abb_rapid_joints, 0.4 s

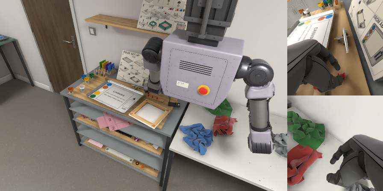R joints -14 22 131 15 -84 14, 380 -329 253, -8 0 -100, 100 0 -8, 11, tips 15 28 125, 22 65 126, 5 43 74, -11 40 66, -27 38 59. L joints 20 6 45 -35 -65 127, 500 444 40, 27 5 -96, 30 -95 4, 3, tips 16 -33 123, 22 -59 124, 5 -44 72, -11 -40 64, -27 -37 58. Torso joints 737. Base. Camera -722 -86 1019, 71 34 -61, 44 -90 2
T_ROB_R: MoveAbsJ [-13.5,22.1,131.5,15.5,-83.7,14.5], vmax, fine, tool0;
T_ROB_R: g_MoveTo 11.3;
T_ROB_R: Set_thumb [14.9,27.9,124.9];
T_ROB_R: Set_index [22.0,65.0,125.9];
T_ROB_R: Set_middle [5.0,43.5,74.0];
T_ROB_R: Set_ring [-11.3,40.1,66.1];
T_ROB_R: Set_little [-27.1,37.8,59.3];
T_ROB_L: MoveAbsJ [19.9,5.9,44.8,-35.5,-65.5,126.6], vmax, fine, tool0;
T_ROB_L: g_MoveTo 3.2;
T_ROB_L: Set_thumb [15.5,-33.3,123.1];
T_ROB_L: Set_index [21.6,-59.4,123.9];
T_ROB_L: Set_middle [5.0,-43.6,72.5];
T_ROB_L: Set_ring [-11.4,-40.2,64.2];
T_ROB_L: Set_little [-27.0,-37.4,58.3];
Set_torso [737.1];
Set_base [0.0,0.0,0.0];

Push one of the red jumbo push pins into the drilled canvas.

T_ROB_R: MoveAbsJ [-13.5,22.3,131.5,15.6,-83.7,14.6], vmax, fine, tool0;
T_ROB_R: Set_thumb [14.8,28.0,124.9];
T_ROB_R: Set_index [22.3,65.0,125.9];
T_ROB_R: Set_middle [5.0,43.5,73.4];
T_ROB_R: Set_ring [-11.5,39.6,65.4];
T_ROB_R: Set_little [-27.2,37.6,59.0];
T_ROB_L: MoveAbsJ [22.7,5.8,36.3,-37.5,-60.7,130.4], vmax, fine, tool0;
T_ROB_L: g_MoveTo 9.3;
T_ROB_L: Set_thumb [15.4,-29.0,124.7];
T_ROB_L: Set_index [21.8,-63.8,125.9];
T_ROB_L: Set_middle [5.0,-43.5,74.7];
T_ROB_L: Set_ring [-11.3,-39.8,66.2];
T_ROB_L: Set_little [-27.0,-37.4,59.3];
